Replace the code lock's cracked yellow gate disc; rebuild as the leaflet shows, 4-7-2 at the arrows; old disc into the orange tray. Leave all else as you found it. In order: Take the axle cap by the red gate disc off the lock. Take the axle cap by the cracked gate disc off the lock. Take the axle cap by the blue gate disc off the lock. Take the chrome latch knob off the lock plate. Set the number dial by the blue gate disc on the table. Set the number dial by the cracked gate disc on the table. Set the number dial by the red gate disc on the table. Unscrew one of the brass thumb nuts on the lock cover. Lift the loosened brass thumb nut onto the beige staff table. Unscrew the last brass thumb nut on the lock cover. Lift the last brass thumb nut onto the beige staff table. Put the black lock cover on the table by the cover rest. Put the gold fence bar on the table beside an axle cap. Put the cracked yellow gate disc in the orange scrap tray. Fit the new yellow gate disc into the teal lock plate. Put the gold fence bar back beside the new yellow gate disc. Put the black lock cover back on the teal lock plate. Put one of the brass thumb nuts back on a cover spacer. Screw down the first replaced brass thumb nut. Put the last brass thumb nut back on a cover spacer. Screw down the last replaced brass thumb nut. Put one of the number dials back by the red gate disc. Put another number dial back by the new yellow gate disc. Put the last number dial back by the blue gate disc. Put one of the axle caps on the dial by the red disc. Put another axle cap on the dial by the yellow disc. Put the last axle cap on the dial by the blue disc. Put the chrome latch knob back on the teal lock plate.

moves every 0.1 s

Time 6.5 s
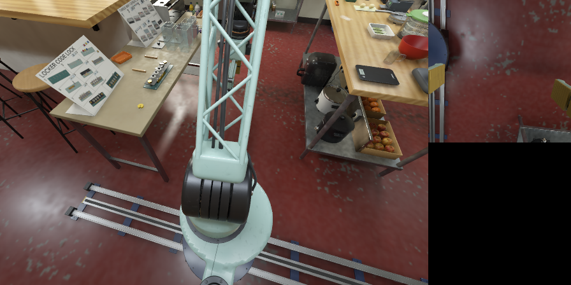C556 R524645442500600500527500596176e514464375 E426555

hold
hold
R500499500e500501497
Re499503494
Re499505492
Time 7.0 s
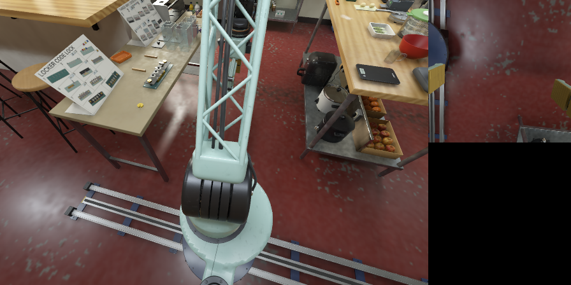C556 R524643442500600500527500596176e514463373 E426555

Re499507491
Re498508490
Re498509488
R500499500e498511487
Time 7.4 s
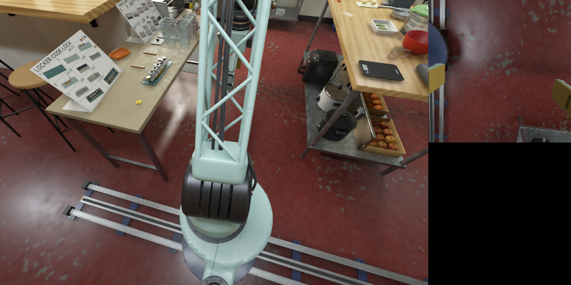C556 R524636442500600500527500596176e513459369 E426555

Re498512486
Re498513486
Re498513486
Re498514487
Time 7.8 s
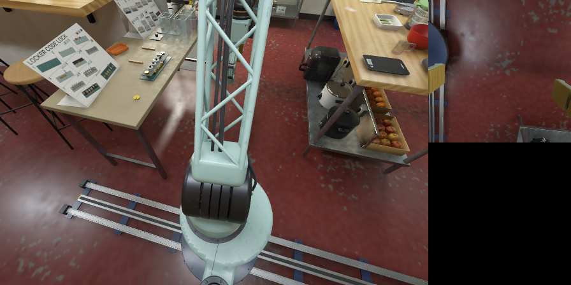C556 R524627442500600500527500596176e512455362 E426555

Re498513488
Re498513489
R500501500e499512491
R500501500e499511492
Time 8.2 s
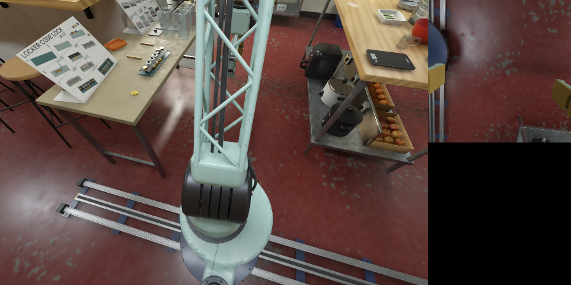C556 R524619442500600500527500596176e511453357 E426555

Re499510493
R500501500e499508495
Re500505497
R500501500
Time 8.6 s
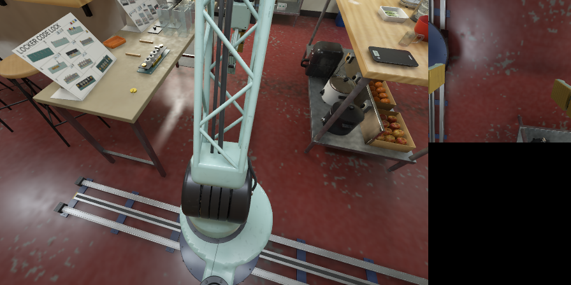C556 R524615442500600500527500596176e511452354 E426555

hold
hold
B501500499
B505500495
B510500490
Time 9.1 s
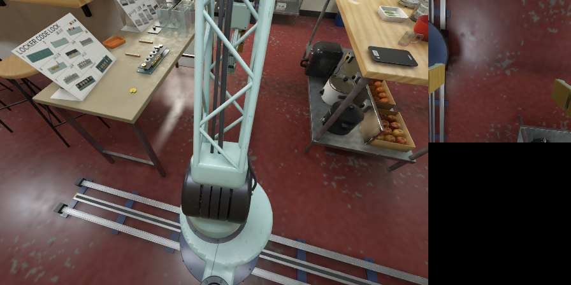C556 R524616442500600500527500596176e511452354 E426555

B515500485
B520500480
B525501475
B531502470
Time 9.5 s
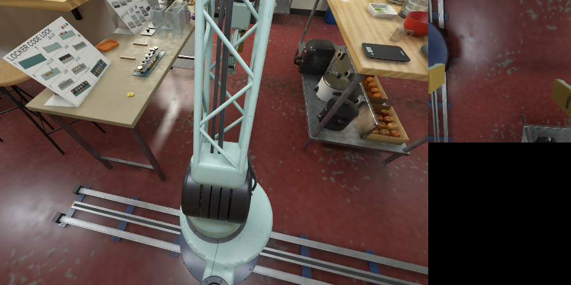C556 R524616442500600500527500596176e510453355 E426555

B536503465
B540504461
B545505457
B549507453
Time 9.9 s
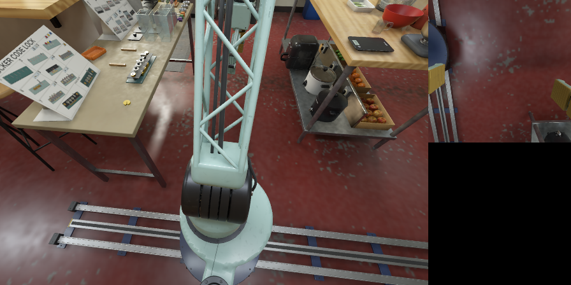C556 R524616442499600500527500596176e511453354 E426555

B554510450
B557513447
B560517444
B562520442
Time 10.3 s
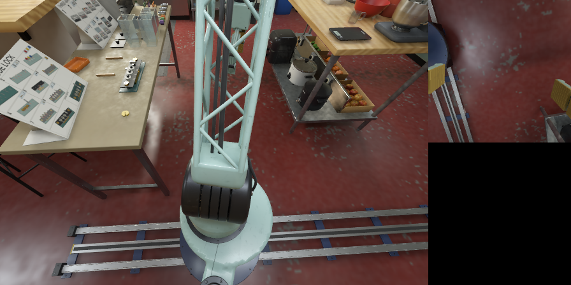C556 R524616442499600500527500596176e509453354 E426555

B565523440
B565527439
B565531437
B564534437
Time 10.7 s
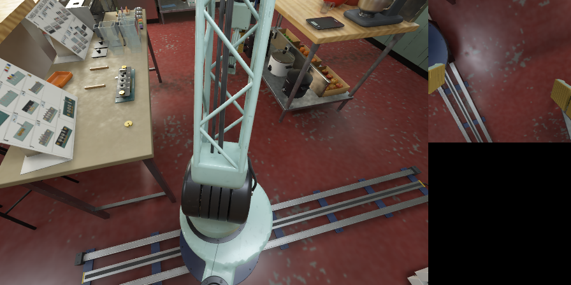C556 R524616442499600500527500596176e511453355 E426555

B563537436
B561540437
B558543437
B554544439
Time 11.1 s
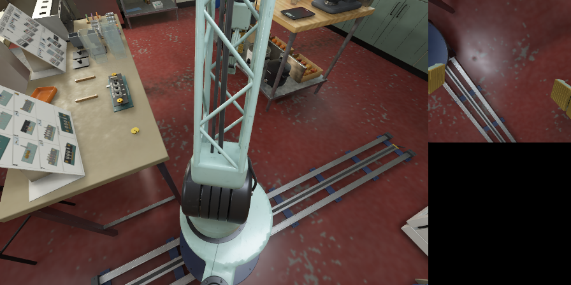C556 R524616442499600500527500596176e511453355 E426555

B550544440
B546545442
B542545444
B537544447
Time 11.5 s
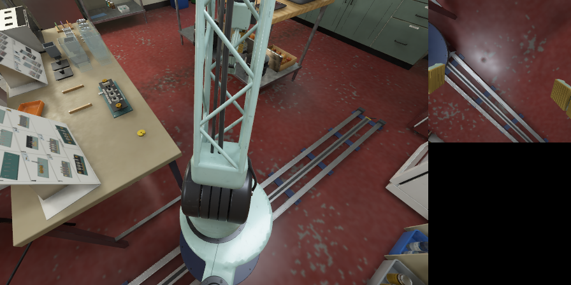C556 R524616442499600500527500596176e511453355 E426555

B532542451
B529540454
B525537457
B520533461
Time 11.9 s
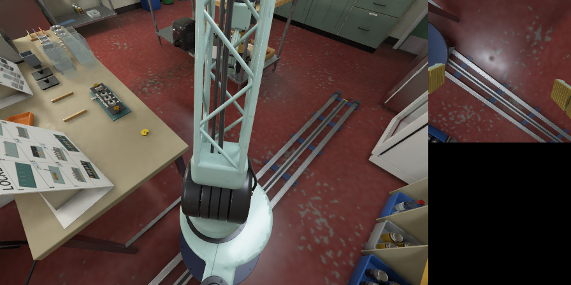C556 R524616442499600500527500596176e511453355 E426555

B517529466
B514526471
B511522476
B508517480
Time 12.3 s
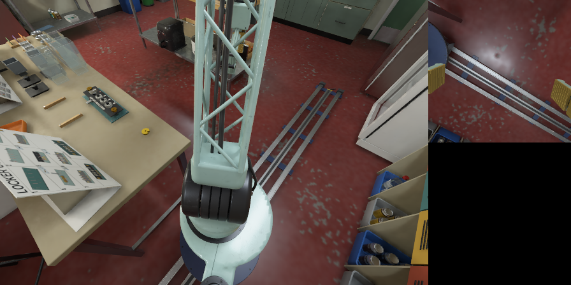C556 R524616442499600500527500596176e511452354 E426555

B505513485
B504508491
B502504496
hold
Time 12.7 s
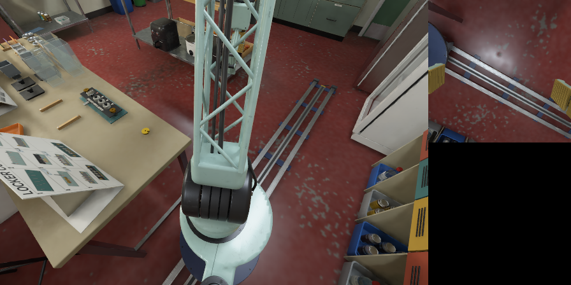C556 R524616442500600500527500596176e511452354 E426555

hold
hold
hold
hold
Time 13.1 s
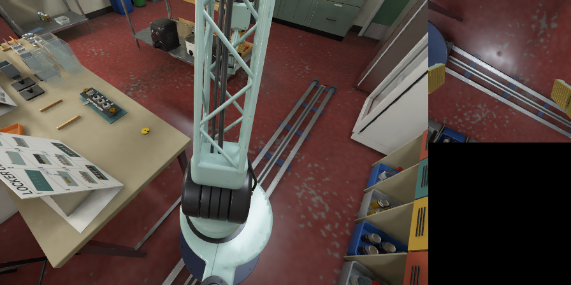C556 R524616442500600500527500596176e511452354 E426555

hold
hold
E514494
E541482
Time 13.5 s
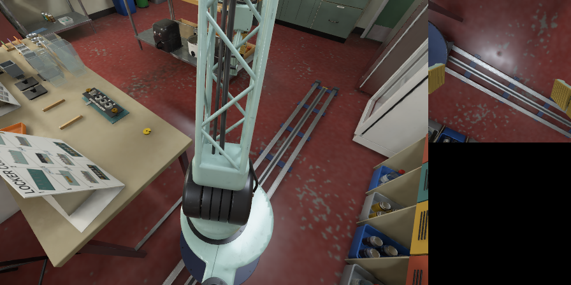C555 R530616441500600500530500595176e515453354 E427555

E575467
E603454
E619448
E618448
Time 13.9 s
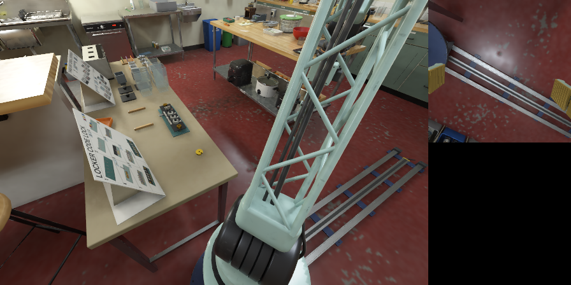C544 R616620405500600500567500574176e565457333 E452544

E600456
E567470
hold
hold
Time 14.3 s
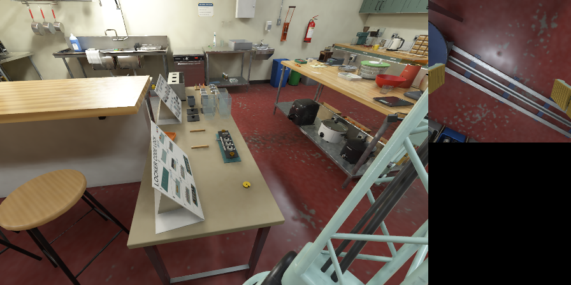C536 R662623363500600500586500552176e593460309 E469536

hold
hold
hold
hold
R491500506500501500500
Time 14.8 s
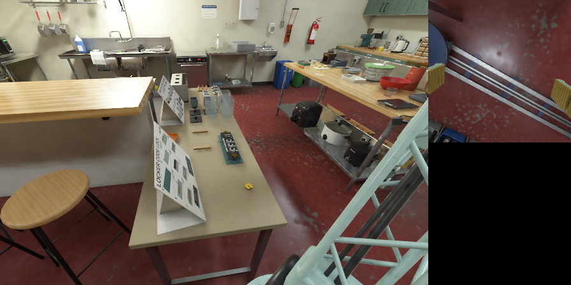C536 R663623362500600500586500551176e593460308 E469536

R480501513500503500500
R469501520500504500500
R462501524500504500500
R457500528500503500500
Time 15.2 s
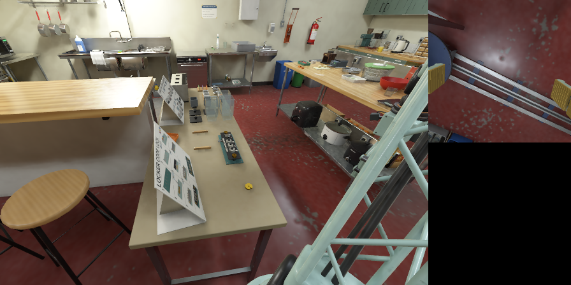C536 R648623371501600499589499545176e587459311 E469536

R456500529501503501500
R455500530501503501500
R454500530501503502500
R454500530501503502500
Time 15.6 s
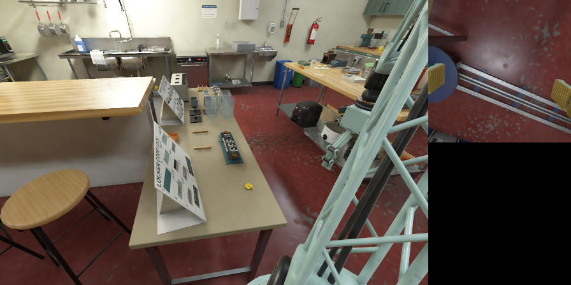C536 R629623384502600499591499541176e577457316 E469536

R455500529501503502500
R454499529501503502500
R455499529501503502500
R455499530502503503500
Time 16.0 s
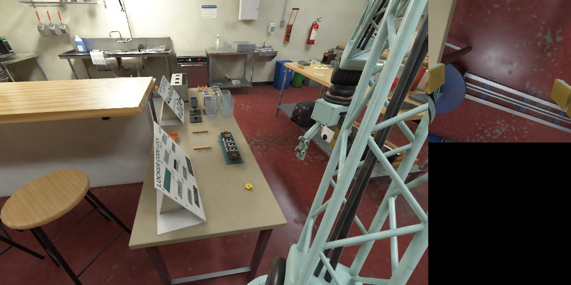C536 R611623396502600499593498537176e569457322 E469536

R454500530502503503500
R454500529501504502500
R454501530501504502500
R455501530501503503500
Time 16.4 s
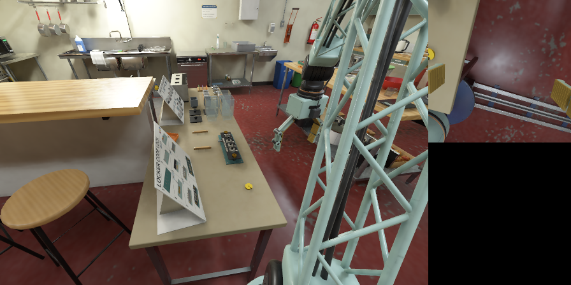C536 R589623410502600499595498530176e560458328 E469536

R455501530501503503500
R455502530502503502500
R454502530502503502500
R454502530501503502500
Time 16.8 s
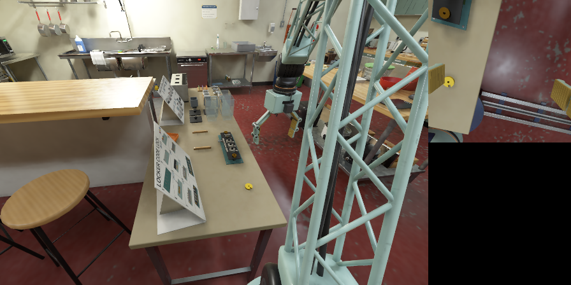C536 R572624422502600499596498526176e552461336 E469536

R455503531501503502500
R455504530501503503500
R455505529501503503500
R455506530502503502500
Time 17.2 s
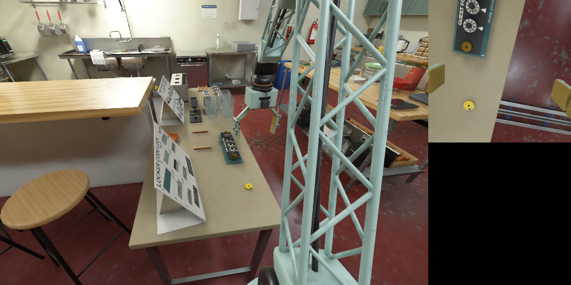C536 R549625436502600499598499521176e543465345 E469536

R455506530502503502500
R457507529501504502500
R461507527501504502500
R469506521502503502500
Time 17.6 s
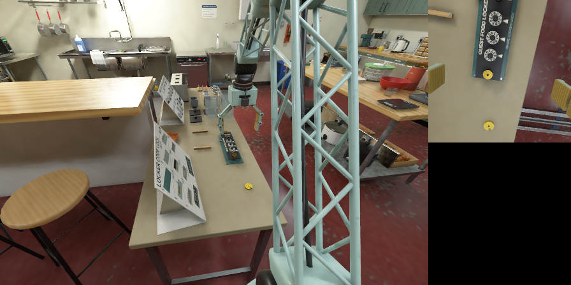C536 R532628448502600499599499515176e535471355 E469536

R478504514502502502500
R489502508
R497500503501501502500
hold
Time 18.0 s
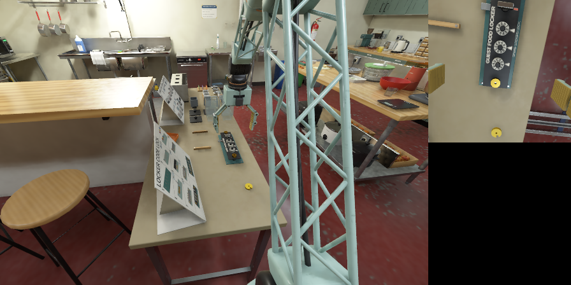C536 R527629451500600499599500513176e532473358 E469536

R501501500501500501500
hold
R500501501500500500460
R498506500500500500460
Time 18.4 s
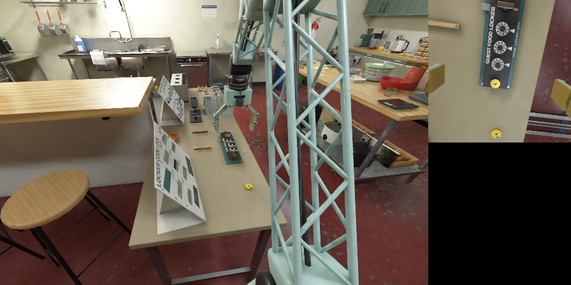C536 R527629451500600500599500513176e532473357 E469536

R496513499500500500460
R497523499
R499531499500499500460
R500533500500499500460
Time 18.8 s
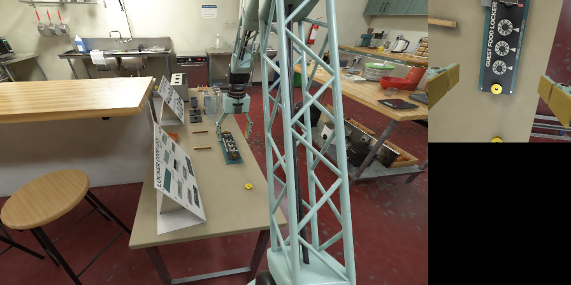C536 R526641450500600499599500514132e531476362 E469536

R500529499501500500460
R500523500501500500460
R500515500501500500460
R500508500501500500460
